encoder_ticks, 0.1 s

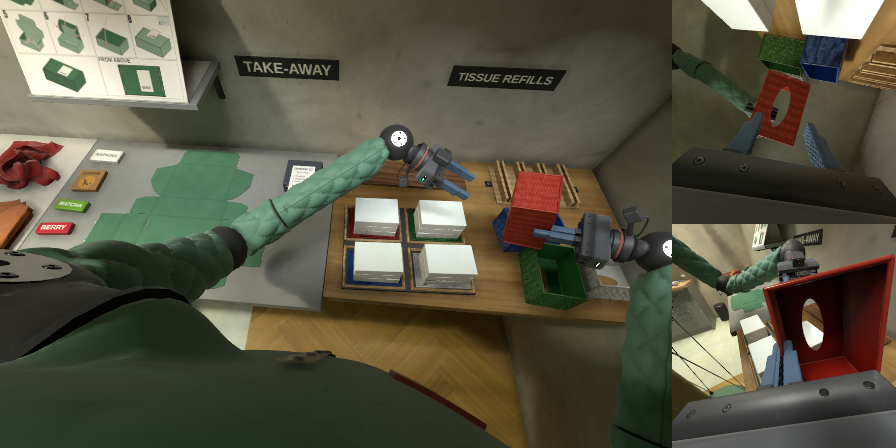R joints -2 27 11 110 101 -88 108, 602 -320 233, 14 95 -29, 99 -12 7, 2. L joints 29 17 -42 98 93 -63 -57, 685 -147 237, -15 -95 -29, 99 -14 -6, 58. Torso joints 931. Base. Camera 127 17 825, 51 16 -85, 30 -95 0
2022,2357,2174,3302,3193,1042,3273,2,2379,2247,1568,3158,3108,1332,1397,58,931,0,0,2048

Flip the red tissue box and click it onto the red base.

1992,2299,2192,3326,3232,1067,3287,0,2348,2209,1602,3127,3190,1327,1293,58,930,0,0,2048
